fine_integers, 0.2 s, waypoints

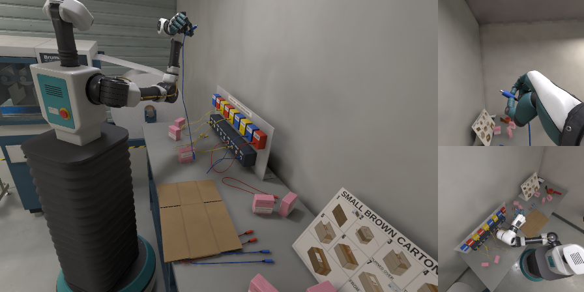R 287 -382 703, -21 -90 -37, -73 -11 67, 0, tips 17 37 104, 19 57 107, 6 44 65, -10 41 58, -20 38 54. Base. Camera -736 -853 764, 85 25 -47, 33 -94 9
28691,-38164,70280,17346,-9370,3518,0,1734,3658,10430,1862,5697,10665,633,4387,6466,-979,4099,5775,-2047,3811,5412,0,0,0

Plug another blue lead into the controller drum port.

30054,-34607,69626,17329,-9333,3298,0,2169,5930,8900,2421,3423,8902,628,4387,6508,-979,4073,5762,-2011,3761,5392,-3,-4,1
